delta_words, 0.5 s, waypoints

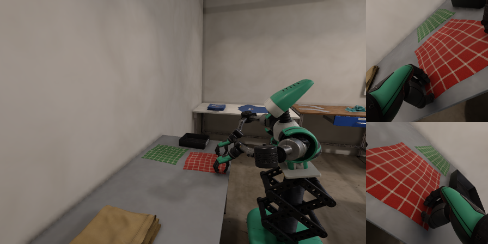R 298 667 1300, -5 100 0, -97 -5 24, 19, tips 16 34 122, 21 66 125, 4 69 124, -12 68 122, -27 70 109. L 250 665 1077, -4 100 1, 97 4 -25, 31, tips 15 -24 124, 21 -69 125, 4 -71 125, -13 -69 121, -28 -71 110. Base. Camera 681, 0 29 96, 100 1 0

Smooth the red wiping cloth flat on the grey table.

R down 3 tipleft 1 close 19t502520493i500485496m500491499r500493500l500493500 L down 3 tipleft 1 close 15t500493501i500506500m500508500r500505500l500506500 B500500500
